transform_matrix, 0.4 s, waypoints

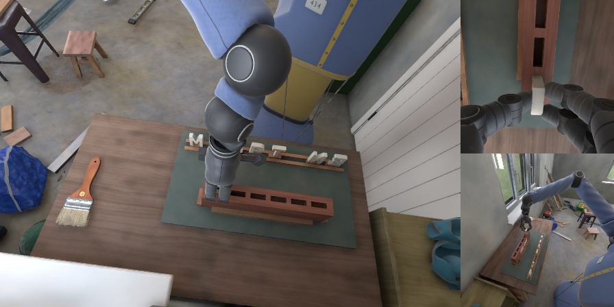R 818 -57 165, 5 0 -100, 94 34 5, 9, tips 0 -16 176, 15 16 178, -15 15 178. Base. Camera 1011 18 736, -44 -14 -89, -45 89 8
matrix: -0.343 0.938 0.047 0.818 0.939 0.343 0.004 -0.057 -0.012 0.046 -0.999 0.165; gripper: 0.009; thumb: 0.000 -0.016 0.176; index: 0.015 0.016 0.178; middle: -0.015 0.015 0.178
base: 0.000 0.000 0.000

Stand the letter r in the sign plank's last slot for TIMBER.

matrix: -0.343 0.938 0.046 0.818 0.939 0.343 0.004 -0.057 -0.012 0.045 -0.999 0.164; gripper: 0.016; thumb: 0.000 -0.020 0.176; index: 0.015 0.020 0.178; middle: -0.015 0.019 0.178
